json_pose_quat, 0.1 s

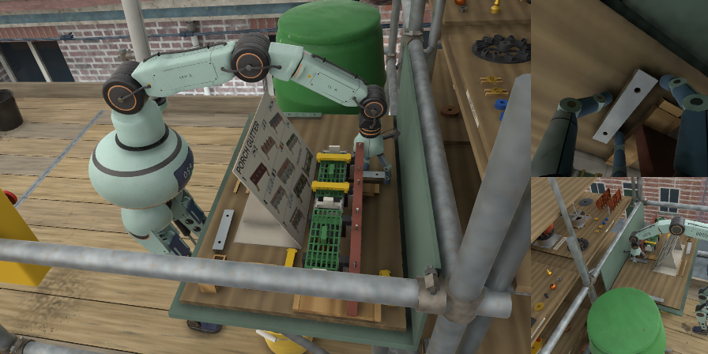R 668 50 35, -1 2 -100, -2 -100 -2, 92, tips 0 -21 146, 61 35 147, -61 35 147. Base. Camera 622 -947 879, -21 73 -65, 98 18 -11
{"arm": {"position": [0.668, 0.050, 0.035], "rotation": [0.010, -1.000, 0.009, 0.007], "gripper": 0.092, "thumb": [0.000, -0.021, 0.146], "index": [0.061, 0.035, 0.147], "middle": [-0.061, 0.035, 0.147]}, "base": [0.000, 0.000, 0.000]}

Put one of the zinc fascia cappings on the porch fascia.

{"arm": {"rotation": [0.010, -1.000, 0.009, 0.006], "gripper": 0.090, "thumb": [0.000, -0.019, 0.147], "index": [0.059, 0.034, 0.147], "middle": [-0.059, 0.034, 0.147]}}
